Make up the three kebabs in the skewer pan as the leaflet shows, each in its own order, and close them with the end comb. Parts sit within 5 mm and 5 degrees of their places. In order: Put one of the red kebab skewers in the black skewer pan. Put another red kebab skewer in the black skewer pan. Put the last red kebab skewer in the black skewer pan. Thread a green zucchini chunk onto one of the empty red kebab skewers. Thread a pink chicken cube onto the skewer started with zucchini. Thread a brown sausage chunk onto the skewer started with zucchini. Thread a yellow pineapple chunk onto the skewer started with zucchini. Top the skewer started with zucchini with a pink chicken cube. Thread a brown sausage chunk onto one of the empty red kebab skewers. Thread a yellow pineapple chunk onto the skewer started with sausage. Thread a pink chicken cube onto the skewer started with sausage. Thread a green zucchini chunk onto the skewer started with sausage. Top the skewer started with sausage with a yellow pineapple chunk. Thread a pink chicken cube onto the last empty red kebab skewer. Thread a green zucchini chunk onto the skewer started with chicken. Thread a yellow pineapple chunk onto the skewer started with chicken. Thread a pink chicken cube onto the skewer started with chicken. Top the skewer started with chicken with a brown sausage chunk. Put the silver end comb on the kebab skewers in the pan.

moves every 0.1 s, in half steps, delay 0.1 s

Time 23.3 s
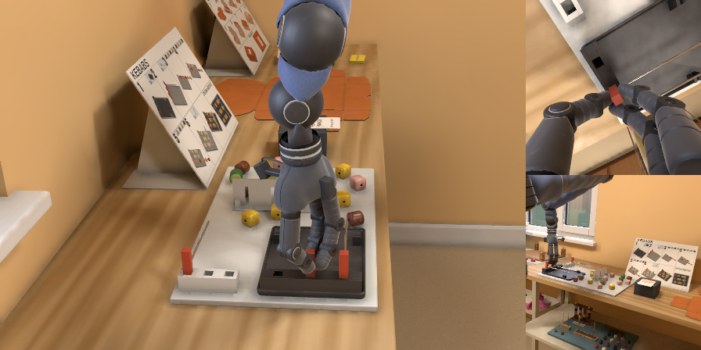C524 R512645492508599509564488576000t500488676i515516678m485504675e535509577

hold
hold
Ri500490496
Rt500503499i500495498
Rt500499500i500501500
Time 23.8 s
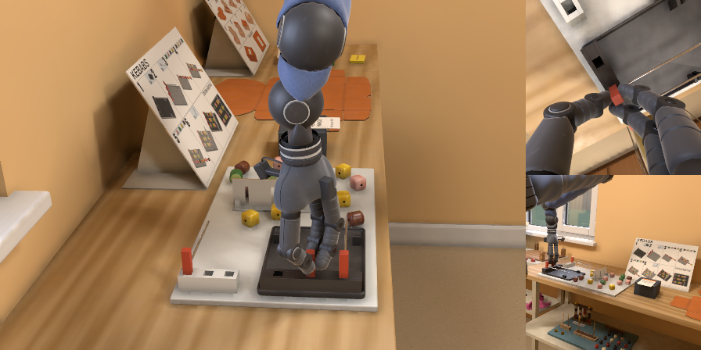C524 R512645492508599509564488576000t500488676i515516678m485504675e535509577

Rt500498500i500502500m500502500
Rt500497500i500503500m500504500
Rt500496500i500503500m500505500
Rt500491500i500508500m500513502
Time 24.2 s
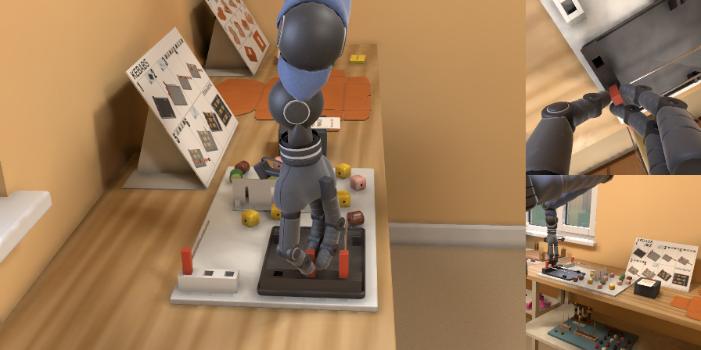C524 R512645492508599509564488576004t500485676i515518679m485506675e535509577

Ri500506500m500514502
Rt500494500i500502499m500512502
Rm500507501
hold
